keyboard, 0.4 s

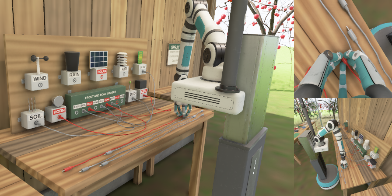R 264 495 1571, 18 95 24, -57 30 -76, 20, tips 0 -13 146, 14 -4 147, 12 16 146, -12 16 146, -14 -5 147. Base. Camera 514, 1 25 97, 100 -6 0

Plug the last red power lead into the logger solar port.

> d1 r9 w1 x3 thumb 0 6 0 index -6 2 0 ring 0 1 0 little 5 3 0
